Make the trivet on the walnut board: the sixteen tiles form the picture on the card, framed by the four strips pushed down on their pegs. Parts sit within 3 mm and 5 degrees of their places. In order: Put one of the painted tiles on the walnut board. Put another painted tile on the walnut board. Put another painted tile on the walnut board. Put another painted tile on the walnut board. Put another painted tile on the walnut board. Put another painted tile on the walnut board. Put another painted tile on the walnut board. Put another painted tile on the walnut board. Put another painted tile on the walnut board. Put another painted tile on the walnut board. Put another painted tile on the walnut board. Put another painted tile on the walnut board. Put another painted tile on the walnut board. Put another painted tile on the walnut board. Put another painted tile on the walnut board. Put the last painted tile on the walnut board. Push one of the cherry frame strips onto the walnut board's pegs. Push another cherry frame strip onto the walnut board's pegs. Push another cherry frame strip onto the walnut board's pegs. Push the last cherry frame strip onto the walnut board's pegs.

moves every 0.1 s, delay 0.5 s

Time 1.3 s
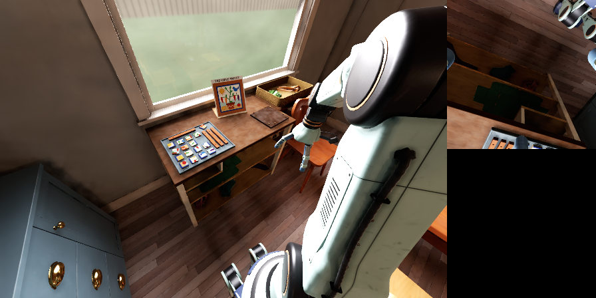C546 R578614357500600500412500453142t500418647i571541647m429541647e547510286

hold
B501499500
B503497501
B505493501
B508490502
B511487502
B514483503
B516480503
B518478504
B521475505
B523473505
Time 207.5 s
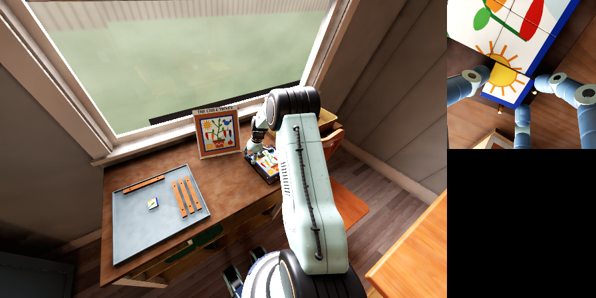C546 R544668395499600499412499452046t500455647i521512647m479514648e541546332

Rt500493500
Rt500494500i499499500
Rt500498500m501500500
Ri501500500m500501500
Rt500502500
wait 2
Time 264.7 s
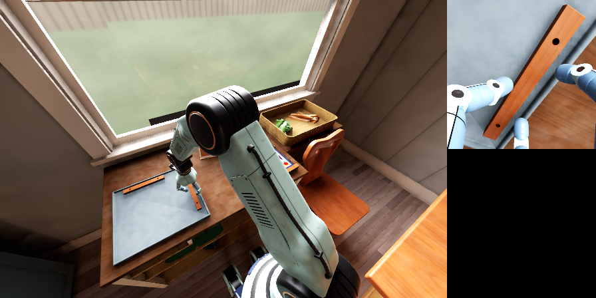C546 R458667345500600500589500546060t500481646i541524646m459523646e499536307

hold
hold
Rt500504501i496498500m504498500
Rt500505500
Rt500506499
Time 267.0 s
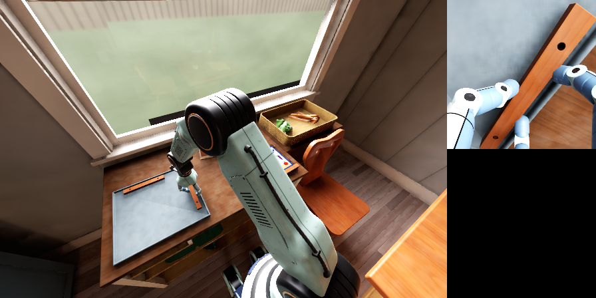C546 R459668345500600500589500546049t500488648i538522647m463522647e499537307

R512497505500493500500
R521495510500486500500
R532494515500478500500
R544494520500470500500
R553494525500465500500
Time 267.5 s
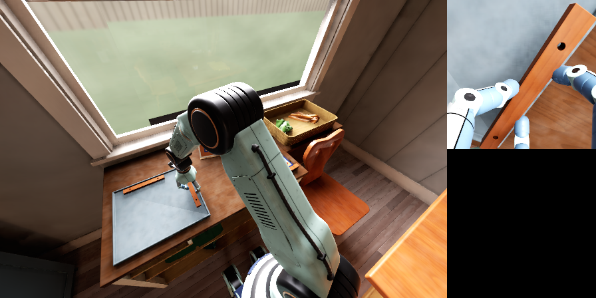C546 R459662345500600500589500546049t500488648i538522647m463522647e501534305

R557495526500462499500
R558495527500461499500
R557496526500461499500
R557497526500460499500
R558498526500460499500
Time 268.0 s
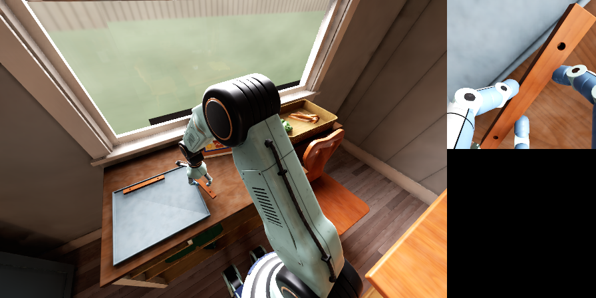C546 R473660352500600500568500573049t500488648i538522647m463522647e508531307

R558498527500461499500
R557499527501461499500
R557500526501461499500
R557501526500461499500
R557502527500461499500
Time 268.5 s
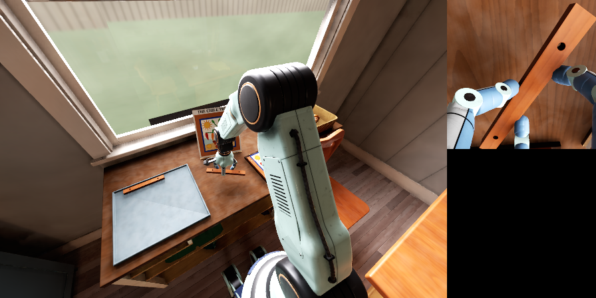C546 R505657366500600500502500600049t500488648i538522647m463522647e523528312

R557502527500460498500
R557503526501461498500
R556504526501462499500
R556504526500461499500
R558505527500460499500
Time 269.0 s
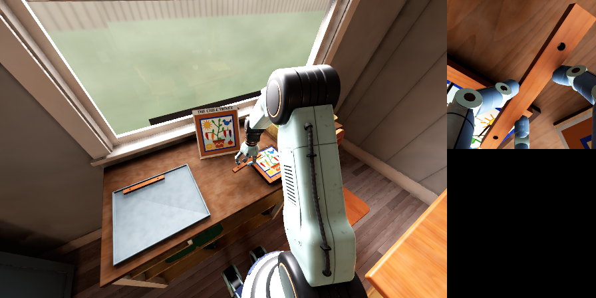C546 R537657380500600500434500575049t500488648i538522647m463522647e537531319

R555506526501462499500
R548506522501467499500
R537506517501475499500
R525505512501482499500
R516504508500488499500
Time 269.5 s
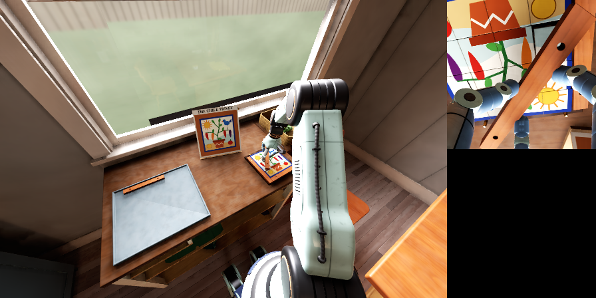C546 R569658394500600500401500510049t500488648i538522647m463522647e552541328

R510502505500493499500
R505501503
R502501501501499500500
hold
hold
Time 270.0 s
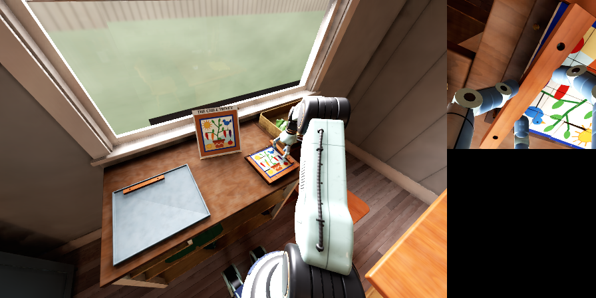C546 R592662405500600501410501457049t500488648i538522647m463522647e565554334

hold
R499503499
R500505499499500499500
R500506500
R500505500
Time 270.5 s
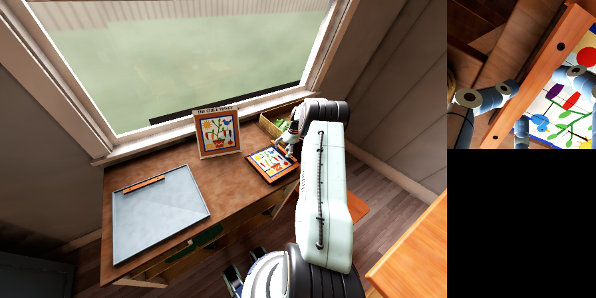C546 R595662406501600501413501451049t500488648i538522647m463522647e567556335

R500503500
hold
R500501500
hold
R500502500
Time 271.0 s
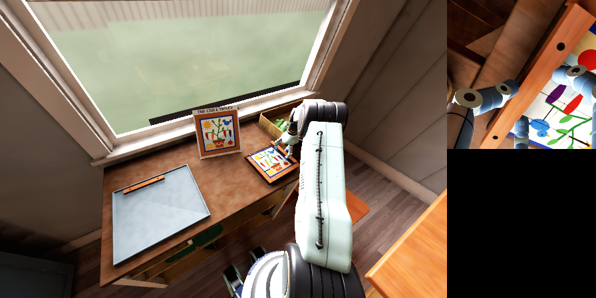C546 R595665406502600500413502451049t500488648i538522647m463522647e567557336

R500502500
hold
hold
Rt500496499i502501500m498501500
Ri504502500m496502500
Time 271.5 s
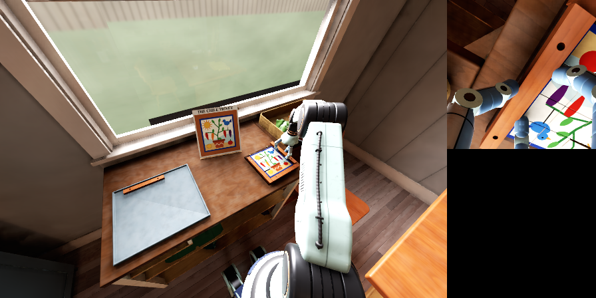C546 R595666406502600500413502451049t500488648i538522647m463522647e567558336

Rt500496499i505503500m495503500
Rt500496499
Rt500495500i501500500m499500500
Ri499500500m501499500
Rt500499501
hold
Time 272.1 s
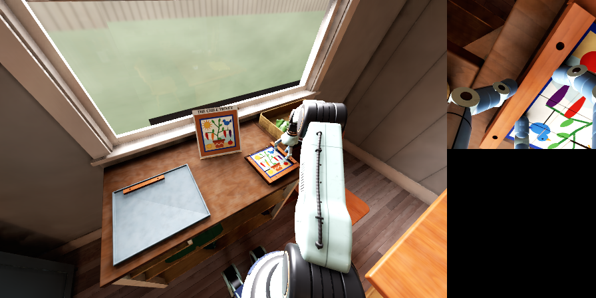C546 R595666406502600500413502451055t500485647i540523647m461523647e567558336

Rt500501500
hold
Rm500500499
hold
hold
R500496500
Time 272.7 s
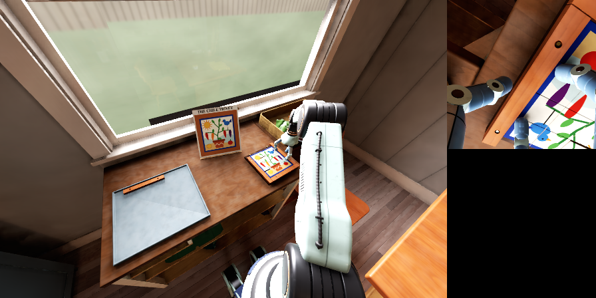C546 R595666406502600500413502451059t500481647i541524647m460523647e567558336

R501492501
R505494507502500497500
R509499513504500494500
R507503510503500495500
R502505503
R500505500
R500505500i499499499
R500505500
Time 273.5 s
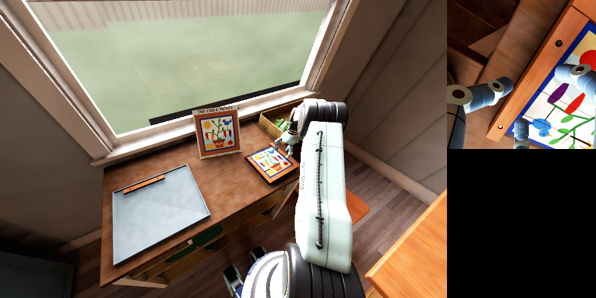C546 R597664408505600503413506451059t500481647i541524647m459524646e566558336

hold
Rm500500501
Rm501499502
R500502500
R500490500
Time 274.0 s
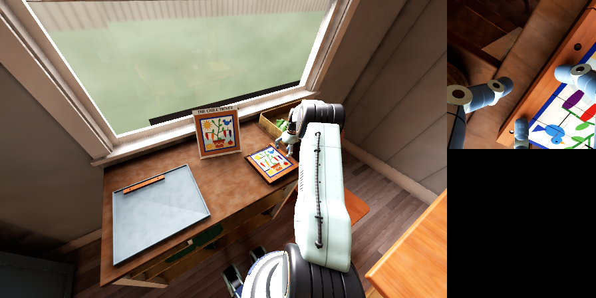C546 R598665410508600504413509451059t500481647i541524647m459524646e567559337

R500478499m499500502
R496480499499498500500m499501500
R490491498498496501500m499501499
R480497498497493501500
R471497497495489502500m500500499
R460498495493486504500
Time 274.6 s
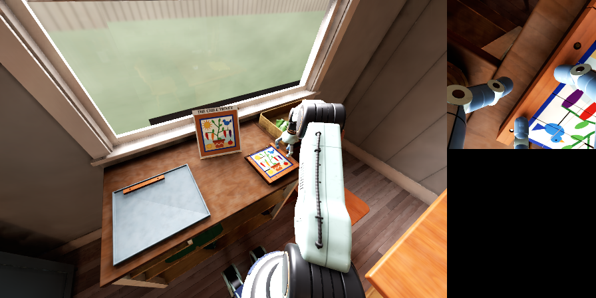C546 R598664410507600504413508451058t500481647i541523646m460523648e566558336

R452500494492483505500
R448502494491481506500
R448503494491481506500
R447506493492481507500
R450507494493482508500
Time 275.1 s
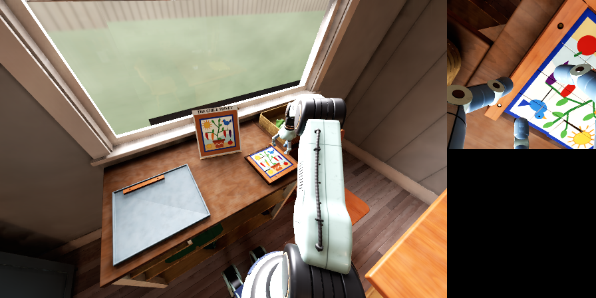C546 R589658409505600500419505441059t500481647i540523646m459523647e562554335

R458507495494485507500
R466507496495488506500
R476506497497491505500
R484505498498494504500
R492504498
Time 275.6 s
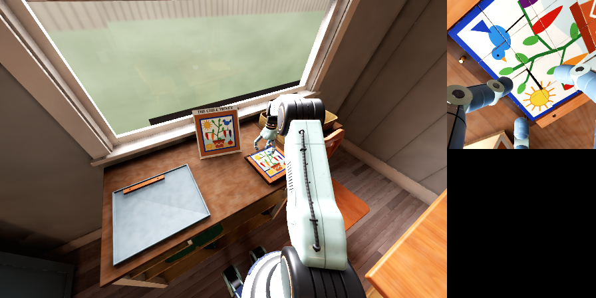C546 R558659405496599484448484416058t500481647i540523646m460523647e549558338

R496503499499499501500
hold
R499500500
hold
hold
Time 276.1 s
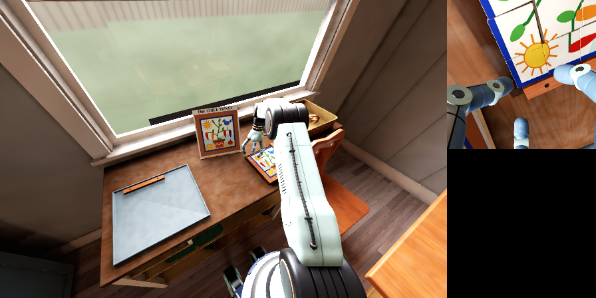C546 R544662403492597476465475410058t500481647i540523646m460523647e545562340

R501504500
R501509500
R501510500
R500508500
R501505499
